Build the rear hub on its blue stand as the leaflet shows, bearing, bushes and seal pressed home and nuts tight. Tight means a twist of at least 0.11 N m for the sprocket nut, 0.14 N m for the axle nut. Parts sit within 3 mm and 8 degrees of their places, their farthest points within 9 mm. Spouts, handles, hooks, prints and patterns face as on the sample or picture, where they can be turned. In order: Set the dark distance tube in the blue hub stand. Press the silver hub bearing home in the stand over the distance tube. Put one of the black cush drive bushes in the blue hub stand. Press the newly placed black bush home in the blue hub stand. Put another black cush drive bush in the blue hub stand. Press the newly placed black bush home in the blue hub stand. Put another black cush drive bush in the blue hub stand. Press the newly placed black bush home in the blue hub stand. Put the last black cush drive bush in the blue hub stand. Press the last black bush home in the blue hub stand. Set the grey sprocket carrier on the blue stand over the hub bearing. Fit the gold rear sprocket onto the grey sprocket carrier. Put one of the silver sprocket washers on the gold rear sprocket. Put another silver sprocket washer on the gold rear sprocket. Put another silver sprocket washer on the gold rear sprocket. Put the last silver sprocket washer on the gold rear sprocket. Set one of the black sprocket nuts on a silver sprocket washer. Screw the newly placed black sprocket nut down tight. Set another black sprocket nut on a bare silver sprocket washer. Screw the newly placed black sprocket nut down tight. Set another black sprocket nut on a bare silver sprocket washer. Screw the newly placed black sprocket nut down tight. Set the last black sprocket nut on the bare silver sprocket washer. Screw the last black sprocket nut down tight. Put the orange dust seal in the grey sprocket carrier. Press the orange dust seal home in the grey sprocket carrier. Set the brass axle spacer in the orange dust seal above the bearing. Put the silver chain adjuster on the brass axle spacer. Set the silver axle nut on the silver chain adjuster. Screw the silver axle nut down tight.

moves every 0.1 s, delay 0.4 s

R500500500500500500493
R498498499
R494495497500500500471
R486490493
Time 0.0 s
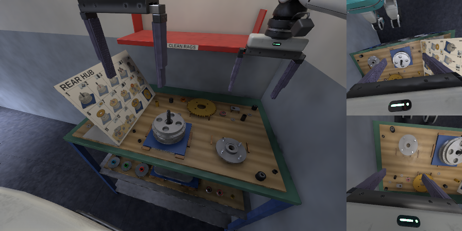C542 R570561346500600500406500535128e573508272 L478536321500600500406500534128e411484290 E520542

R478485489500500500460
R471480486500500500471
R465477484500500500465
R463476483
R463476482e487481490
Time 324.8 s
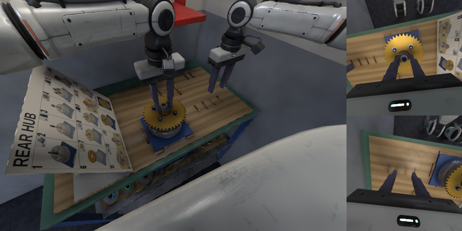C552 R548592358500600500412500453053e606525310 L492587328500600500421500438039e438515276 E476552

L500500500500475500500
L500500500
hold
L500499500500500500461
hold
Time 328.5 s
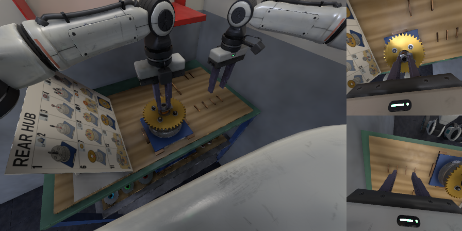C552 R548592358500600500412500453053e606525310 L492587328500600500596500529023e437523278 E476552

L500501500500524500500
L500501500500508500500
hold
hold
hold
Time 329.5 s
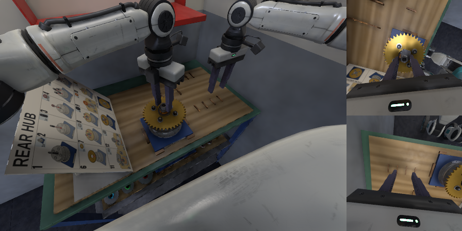C552 R548592358500600500412500453053e606525310 L492587328500600500582500443039e437525278 E476552

L500500500500446500500e501495500
L501500500500446500500
L500499500500446500500
L500500500500446500500e501496500
L500500500500446500500
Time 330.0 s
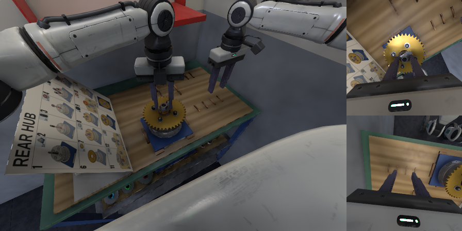C552 R548592358500600500412500453053e606525310 L492587328500600500597500526039e437524278 E476552

L500500500500446500500
L499500500500446500500e499496499
L500500500500446500500
L500500500500446500500
L500500500499446500500e502495499
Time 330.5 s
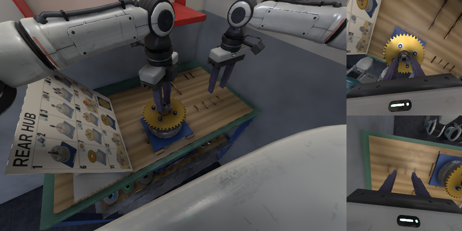C552 R548592358500600500412500453053e606525310 L492587328500600500527500596039e437522277 E476552

L500500500499446500500
L500500500500446500500
L500500500500445500500e500495499
L500500500500445500500
L501500500500446500500e502493499
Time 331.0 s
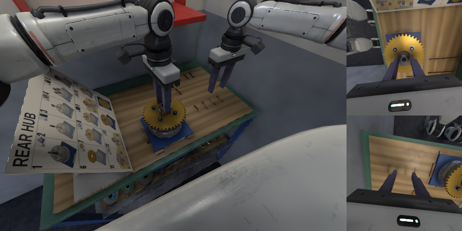C552 R548592358500600500412500453053e606525310 L492587328500600500430500572039e437520277 E476552

L500500500500446500500
L500500500500446500500
L500500500500446500500e502493498
L500500500500446500500
L500500499500447500500
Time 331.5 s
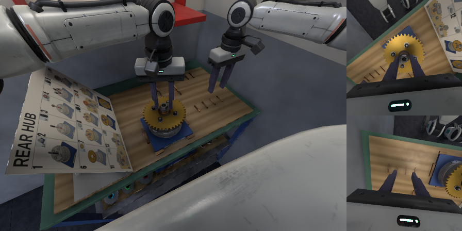C552 R548592358500600500412500453053e606525310 L492588328500600500401500486039e438518277 E476552

L500500500500451499500e501494499
L500500500500459499500
L500500500500476500500
L500500500500492500500
hold
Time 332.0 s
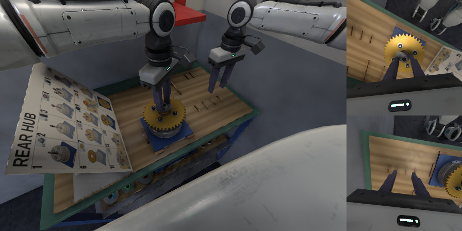C552 R548592358500600500412500453053e606525310 L492587328500600500469500405039e439513276 E476552

L500500500500500500461
L500500500
hold
hold
hold
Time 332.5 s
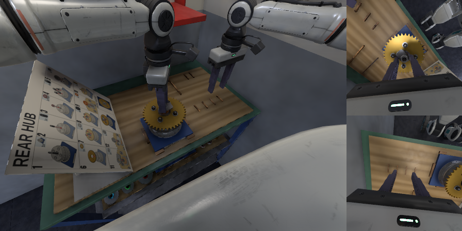C552 R548592358500600500412500453053e606525310 L492587328500600500491500400039e439513276 E476552

hold
L500500500500514500500
L500500500500530500500
L500500500500542500500e499504501
L500500500500550500500
L500500500500553500500
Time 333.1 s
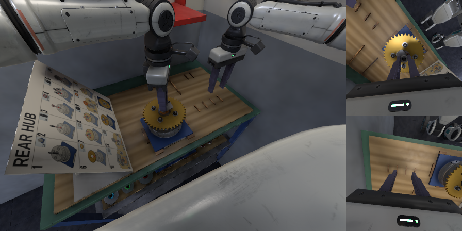C552 R548592358500600500412500453053e606525310 L492587328500600500482500402023e439513276 E476552

L500500500500554500500e499504501
L500500500500554500500
L500500500500554500500
L500500500500554500500e499505501
L500500500500554500500
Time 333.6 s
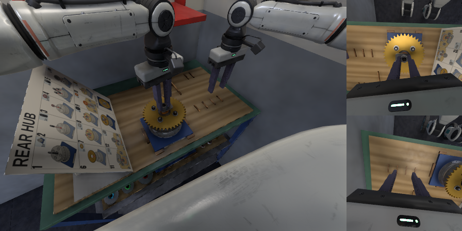C552 R548592358500600500412500453053e606525310 L492587328500600500410500456023e438516276 E476552

L500500500500555500500
L500500500500555500500e499503500
L500500500500554500500
L500500500500554500500
L499500500500554500500e498503500
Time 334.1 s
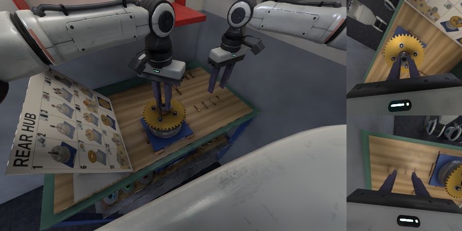C552 R548592358500600500412500453053e606525310 L492588328500600500417500556023e437520277 E476552

L499500500500554500500
L499500500500554500500
L499500500500553500500e499502500
L499500500500545500500
L499500500500535500500
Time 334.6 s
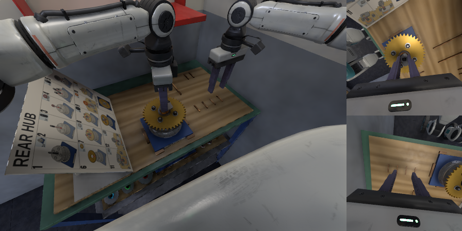C552 R548592358500600500412500453053e606525310 L492588328500600500496500600023e437521277 E476552

L499500500500520500500
hold
L500500500500504500500
hold
hold
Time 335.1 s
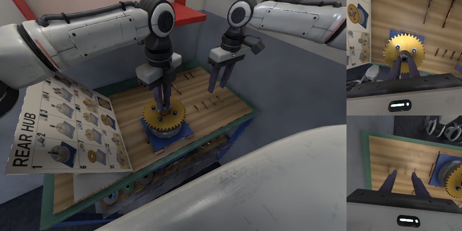C552 R548592358500600500412500453053e606525310 L492588328500600500569500572024e437523278 E476552

L500500500500503500510
L500500500500503500507
hold
hold
hold
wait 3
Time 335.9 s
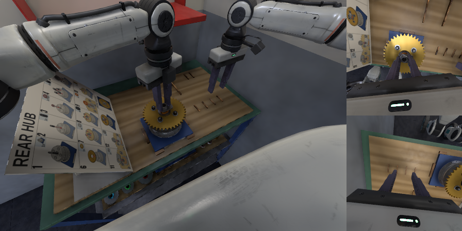C552 R548592358500600500412500453053e606525310 L492588328500600500571500570034e437523278 E476552

hold
L500494500
L499487499500500500506
L496477494
L492470487500500500519e487481494
L486469476
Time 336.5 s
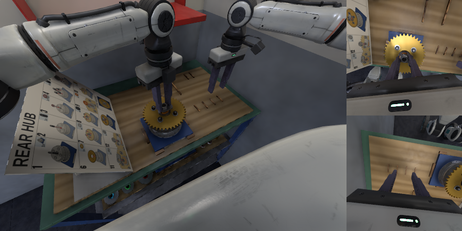C552 R548592358500600500412500453053e606525310 L492587328500600500572500569031e437523278 E476552

L481473467
L479478465
L480483466499499500510
L483490471
L487496477e481496490
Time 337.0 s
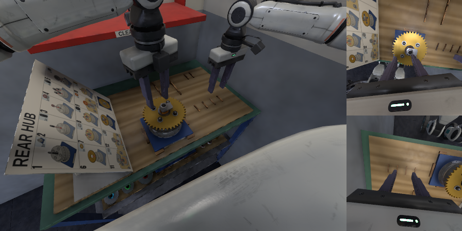C552 R548592358500600500412500453053e606525310 L486572318500600501572499569050e426514273 E476552

L491500485e488496493
L495501491
L498501496
hold
hold
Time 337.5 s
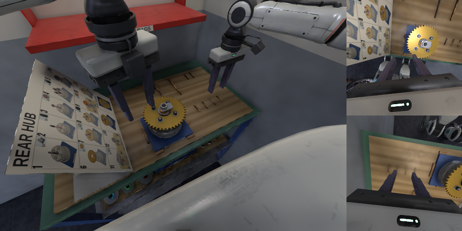C552 R548592358500600500412500453053e606525310 L478567304500600501571499570060e413511267 E476552

hold
hold
hold
hold
hold
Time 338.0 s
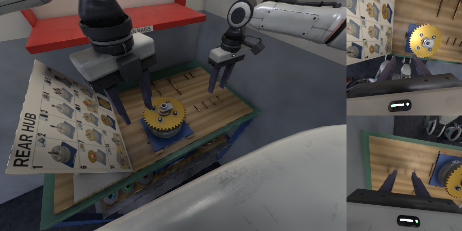C552 R548592358500600500412500453053e606525310 L477567303500600500571500570060e412511267 E476552

hold
hold
hold
hold
hold
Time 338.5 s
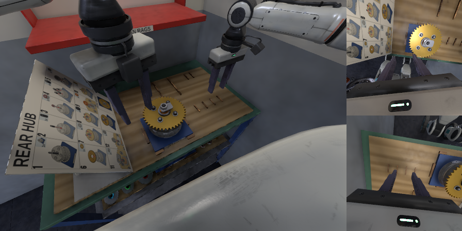C552 R548592358500600500412500453053e606525310 L477567303500600500571500570060e412511267 E476552

done
